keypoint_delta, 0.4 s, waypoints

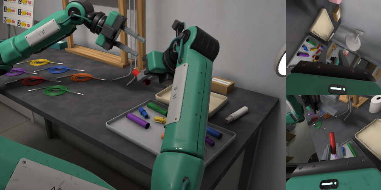R 5 301 708, -54 59 60, 84 30 46, 18. L -16 248 828, 86 46 -23, 49 -87 7, 36. Camera 435, 0 45 89, 100 1 0

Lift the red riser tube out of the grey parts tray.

R509465537531499530503494504 L500500500
